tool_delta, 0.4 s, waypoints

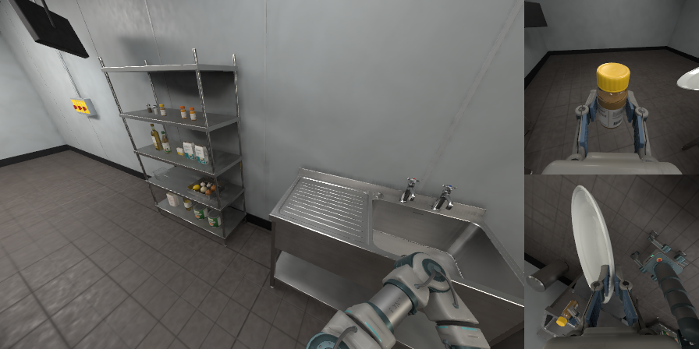R 364 532 -491, 24 97 2, -97 24 -7, 7. L 580 620 -171, 71 21 -67, -69 0 -72, 41. Base. Head 120 30. Camera 791, 0 50 87, 100 0 0

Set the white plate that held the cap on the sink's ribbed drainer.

R505503498502500500493 L502506501500500500488 B488519524 E500500
